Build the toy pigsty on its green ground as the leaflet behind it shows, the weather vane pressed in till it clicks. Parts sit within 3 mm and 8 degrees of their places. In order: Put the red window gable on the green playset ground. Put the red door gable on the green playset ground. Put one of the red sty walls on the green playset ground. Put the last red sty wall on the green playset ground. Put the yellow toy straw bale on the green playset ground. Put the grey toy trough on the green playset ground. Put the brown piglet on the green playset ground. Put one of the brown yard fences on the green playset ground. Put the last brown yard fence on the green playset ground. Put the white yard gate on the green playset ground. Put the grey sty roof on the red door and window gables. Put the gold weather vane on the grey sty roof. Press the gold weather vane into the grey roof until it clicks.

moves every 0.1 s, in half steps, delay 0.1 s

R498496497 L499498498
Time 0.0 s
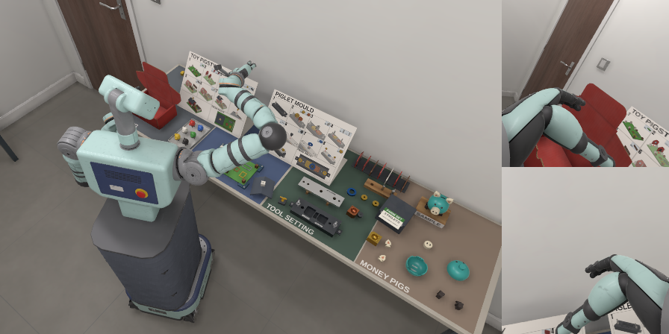C553 R491740562476554581587476542081t513490603i518589604m503590605e519723454 L378791577581518556556507418081t513510603i518411604m503411605e320836491

L496500501500500503500
L486508508501502514500e482494506
L469524518502504533500e460486510
L447538529504506552500e434474514
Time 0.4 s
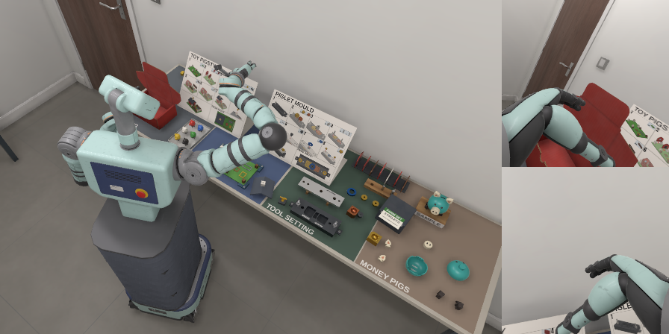C553 R491740562475554581587476542081t513490603i518589604m503590605e519723454 L374795579578528555553515417081t513510603i518411604m503411605e316834492

L420540540504510569500e413460520
L393534547505514584500e396442525
L372518545505518591500e387422522
L365496533505522591500e385404516
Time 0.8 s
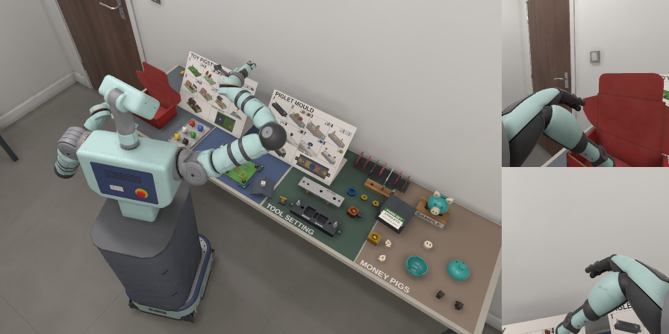C553 R491740562475554581587476543081t513490603i518589604m503590605e519723453 L352804589554568550526543413081t513510603i518411604m503411605e293822496

L372476513503528588500e392388508
R500498497 L392458495499534583500e405378503
L418440486499540576500e424374502
L442432483500542567500e442378503
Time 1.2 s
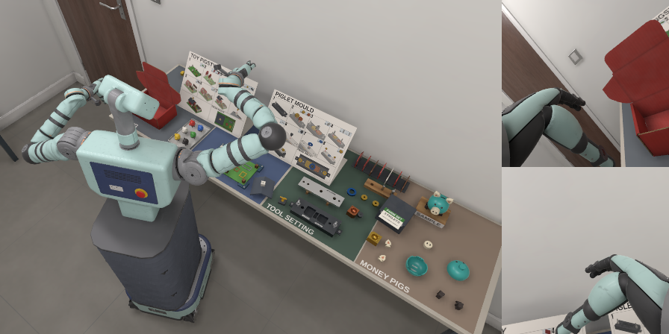C553 R490740562475554581587476542081t513490603i518589604m503590605e519723454 L326796589516590542475544414081t513510603i518411604m503411605e272796497

L464432482502538556500e460388503
L482440483502532543500e475408503
L493452488501524529500e486436505
L500472493500514517500e494462505
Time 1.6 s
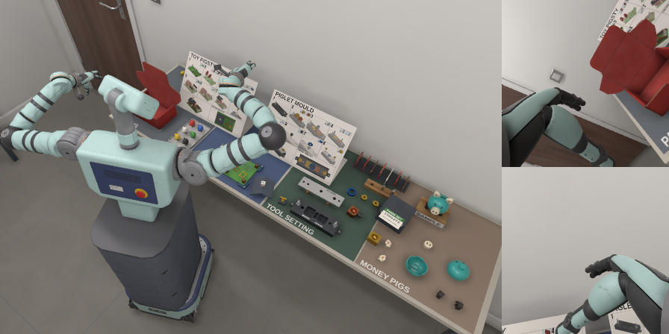C553 R490740562475554581587476542081t513490603i518589604m503590605e519723454 L320784586495591542441531425081t513510603i518411604m503411605e266776497

L500488497500506507500e497484500
hold
L499498496
hold
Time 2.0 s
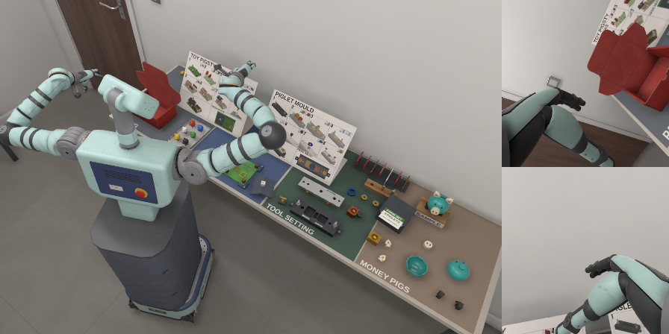C553 R490740562475554581587476542081t513490603i518589604m503590605e519722454 L320783586493591542438529427081t513510603i518411604m503410605e266774497

hold
R500508500e500510503 L500506500e497498500
R501524502e498524504 L500524500e496504498
R501538502e502542506 L500540500e497520500
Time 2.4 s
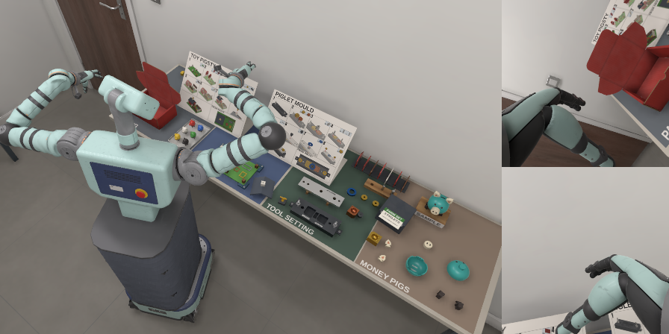C553 R490743562475554581587476543081t513490603i518589604m503590605e519725454 L320786586493591542438529427081t513510603i518411604m503410605e265774497

R501546502498500501500e506552508 L501546502497500500500e498534501
R503556500e509556508 L501552502e500544500
R502548499e512558509 L500546497e500546500
R500536497e513560510 L499536496e501544502
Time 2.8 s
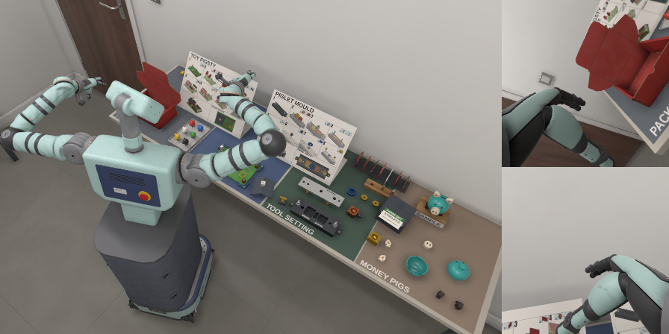C553 R491755564475555580587477543081t513490603i518589604m503590605e521737456 L321798587493591540438528426081t513510603i518411604m503410605e265783497

R499534496e513562510 L499534496e500544503
R501536494e515570514 L500538497e501548504
R499534496e516572515 L500536497e501550504
R499530496502500499500e518574517 L500530497503500500500e502548503
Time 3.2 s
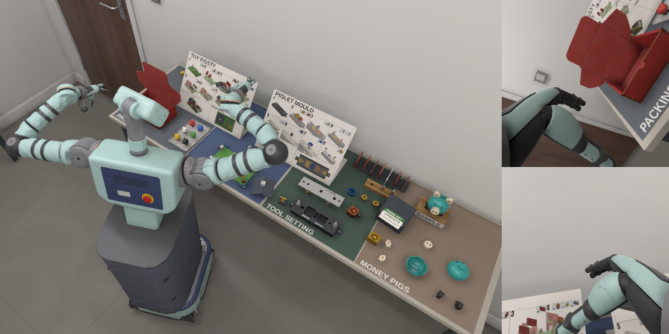C553 R491764563475554580587477543081t513490603i518589604m503590605e525753458 L320806587493591540438528426081t513510603i518411604m503410605e265794497

R500520493e517574520 L499520496e501544504
R500504490e511550514 L498504494e500524503
R500494493 L499494496
hold
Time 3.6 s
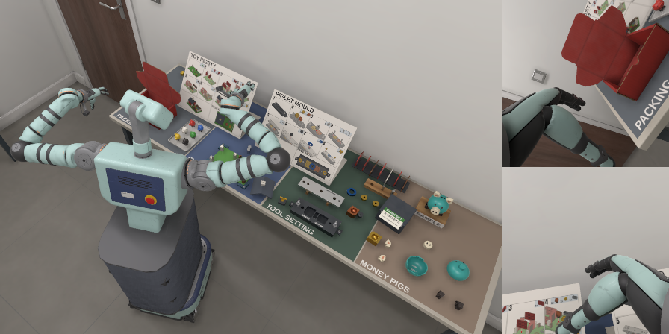C553 R491766562475554580587476543081t513490603i518589604m503590605e527764461 L320809586493591541438529427081t513510603i518411604m503410605e265800497

L499498496
hold
hold
B499498500
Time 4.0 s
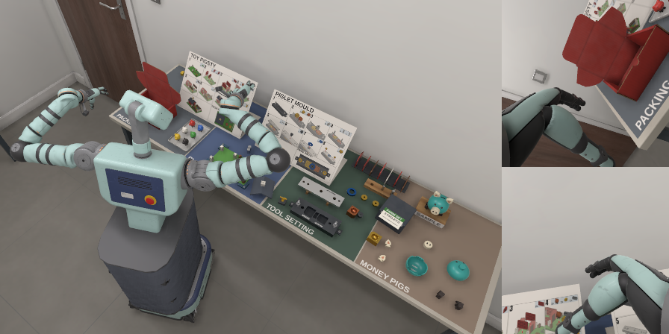C553 R490766562475554580587476543081t513490603i518589604m503590605e527764461 L320809586493591541438529427081t513510603i518411604m503410605e265800497

R500498497 B497493501
B494487501
B490481502
B487475503
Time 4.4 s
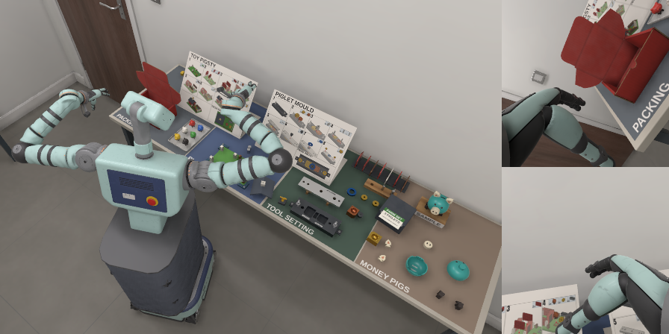C553 R494766559475554580587476543081t513490603i518589604m503590605e532764458 L324809583493591541439529426081t513510603i518411604m503410605e270800493

B485469503
B482464503
B480459504
B478454505
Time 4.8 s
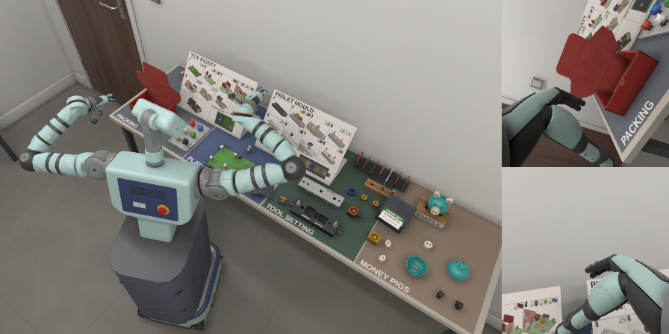C553 R507766549474554580587476544081t513490603i518589604m503590605e545764448 L336809571493591541439529426081t513510603i518411604m503410605e283800481

B476450505
B473446505
B472443505
B471440506
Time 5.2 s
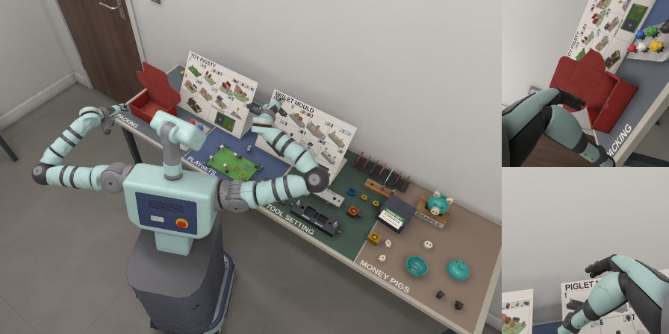C553 R526766535473554580586476545081t513490603i518589604m503590605e566764435 L355809554492591541441529425081t513510603i518411604m503410605e303800463

B470438506
B469437506
B468436506
B468436507
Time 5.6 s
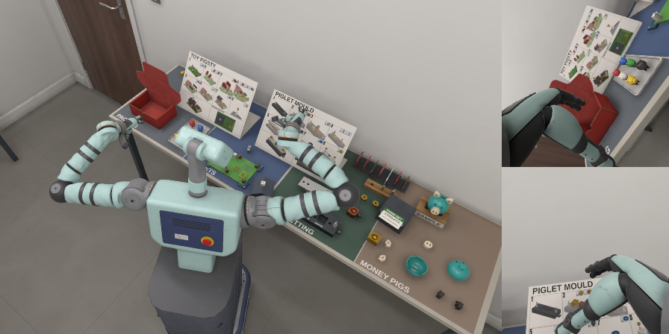C553 R549766518471554579585476547081t513490603i518589604m503590605e591764419 L378809534491591541442529424081t513510603i518411604m503410605e327800442

B469436507
B470437506
B470439506
B471441506
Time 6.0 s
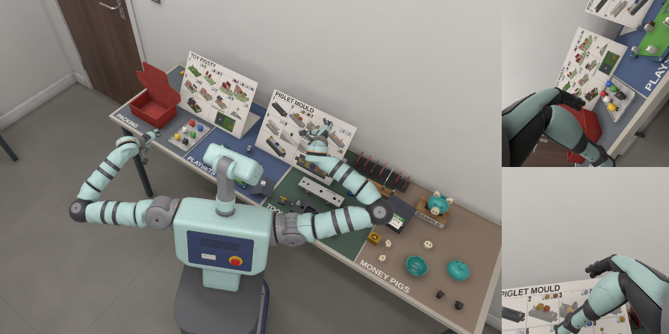C553 R572766502470554578584476549081t513490603i518589604m503590605e615764404 L401809515490591541443529423081t513510603i518411604m503410605e352800422

R498496497502500499500 B472443506
R498496497 B474447505
L499498498 B476451505
B478455504
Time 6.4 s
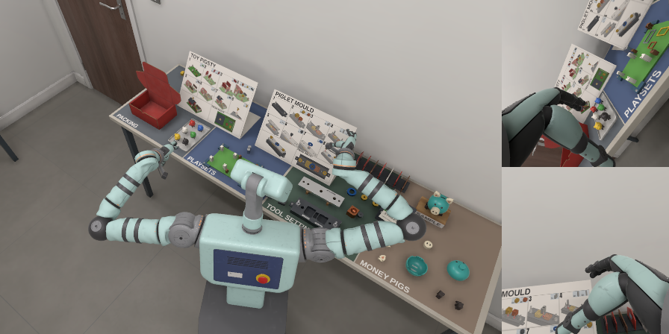C553 R592766489469554578583476550081t513490603i518589604m503590605e637764391 L421809498489591541445529422081t513510603i518411604m503410605e373800405

B480459504
B482464503
B485470503
B488476503
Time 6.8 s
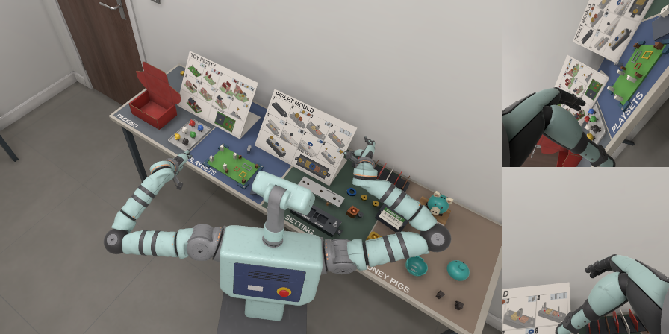C553 R606766480468554578583476551081t513490603i518589604m503590605e652764383 L435809487489591541446529421081t513510603i518411604m503410605e388800394

B491482502
B494487501
B497494500
hold
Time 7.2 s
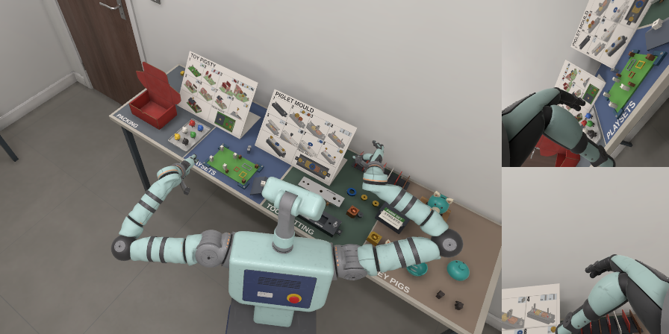C553 R611766476467554578583476551081t513490603i518589604m503590605e657764380 L439809483489591540446529421081t513510603i518411604m503410605e393800390

hold
hold
L501496497502500499500
hold
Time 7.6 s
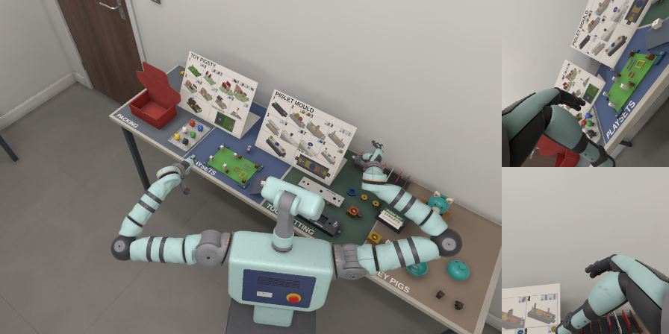C553 R610766477468554578582476551081t513490603i518589604m503590605e657764380 L439809484489591541446529421081t513510603i518411604m503410605e393800390

hold
hold
hold
R510502497500496493500t500503501i500497501m500497500
R522508494501494486500t500509501i500491501m500491500
